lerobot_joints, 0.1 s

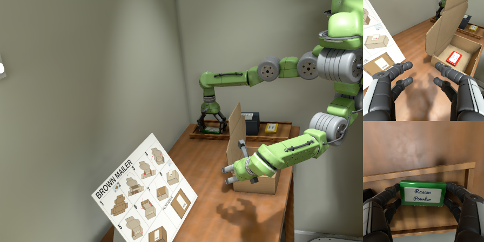R joints 4 45 28 12 32 -102 33, 672 -242 810, 0 0 -100, 100 -9 0, 90, tips 18 -53 147, 18 53 147, -18 50 147, -18 -56 147. L joints 60 -34 91 43 116 -147 56, 401 361 930, 52 -63 -57, -77 -64 0, 45, tips 19 31 146, 18 -31 146, -18 -31 146, -18 31 147. Torso joints 672. Base. Camera 87 1532 1638, 36 -85 -38, -93 -34 -12
{"right_j1.pos": 4.4, "right_j2.pos": 45.2, "right_j3.pos": 28.1, "right_j4.pos": 11.8, "right_j5.pos": 32.1, "right_j6.pos": -102.4, "right_j7.pos": 32.7, "right_grip.pos": 71, "right_thumb_x.pos": 18.4, "right_thumb_y.pos": -53.3, "right_thumb_z.pos": 146.8, "right_index_x.pos": 18.4, "right_index_y.pos": 52.7, "right_index_z.pos": 146.9, "right_middle_x.pos": -18.4, "right_middle_y.pos": 49.6, "right_middle_z.pos": 146.5, "right_ring_x.pos": -18.4, "right_ring_y.pos": -56.2, "right_ring_z.pos": 146.9, "left_j1.pos": 59.9, "left_j2.pos": -34.4, "left_j3.pos": 91.0, "left_j4.pos": 43.5, "left_j5.pos": 115.5, "left_j6.pos": -146.9, "left_j7.pos": 56.3, "left_grip.pos": 36, "left_thumb_x.pos": 18.6, "left_thumb_y.pos": 30.5, "left_thumb_z.pos": 146.2, "left_index_x.pos": 18.4, "left_index_y.pos": -30.5, "left_index_z.pos": 146.4, "left_middle_x.pos": -18.4, "left_middle_y.pos": -30.7, "left_middle_z.pos": 146.3, "left_ring_x.pos": -18.4, "left_ring_y.pos": 30.7, "left_ring_z.pos": 146.5, "t1.pos": 672.0, "forward.pos": 0.0, "left.pos": 0.0, "turn_left.pos": 0.0}

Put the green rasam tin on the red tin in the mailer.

{"right_j1.pos": 4.5, "right_j2.pos": 43.2, "right_j3.pos": 31.8, "right_j4.pos": 15.8, "right_j5.pos": 35.9, "right_j6.pos": -110.4, "right_j7.pos": 30.0, "right_grip.pos": 59, "right_thumb_x.pos": 18.4, "right_thumb_y.pos": -39.2, "right_thumb_z.pos": 146.8, "right_index_x.pos": 18.4, "right_index_y.pos": 32.2, "right_index_z.pos": 146.7, "right_middle_x.pos": -18.4, "right_middle_y.pos": 26.9, "right_middle_z.pos": 145.4, "right_ring_x.pos": -18.4, "right_ring_y.pos": -34.0, "right_ring_z.pos": 147.7, "left_j1.pos": 59.9, "left_j2.pos": -34.4, "left_j3.pos": 90.7, "left_j4.pos": 43.6, "left_j5.pos": 115.4, "left_j6.pos": -146.7, "left_j7.pos": 56.0, "left_grip.pos": 36, "left_thumb_x.pos": 18.5, "left_thumb_y.pos": 30.6, "left_thumb_z.pos": 146.2, "left_index_x.pos": 18.4, "left_index_y.pos": -30.0, "left_index_z.pos": 146.5, "left_middle_x.pos": -18.4, "left_middle_y.pos": -31.4, "left_middle_z.pos": 146.3, "left_ring_x.pos": -18.4, "left_ring_y.pos": 30.6, "left_ring_z.pos": 146.4, "t1.pos": 673.9, "forward.pos": 0.0, "left.pos": 0.1, "turn_left.pos": 0.0}
